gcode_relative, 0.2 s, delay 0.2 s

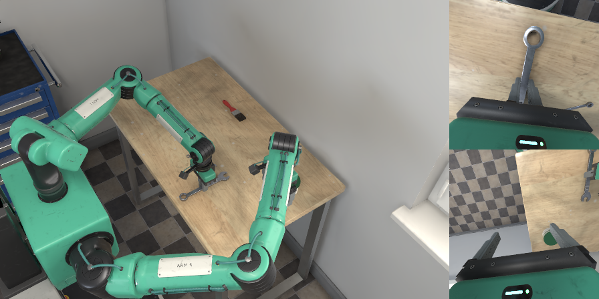R 656 -252 257, 0 0 -100, 0 100 0, 110. L 559 50 12, -1 0 -100, 0 100 0, 16. Camera 28 -885 1424, 37 55 -74, 83 -55 1

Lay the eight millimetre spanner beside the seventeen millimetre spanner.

T2 G91 G1 X0.1 Y0.0 Z2.6 A0.0 B0.0 C0.0 S39.8
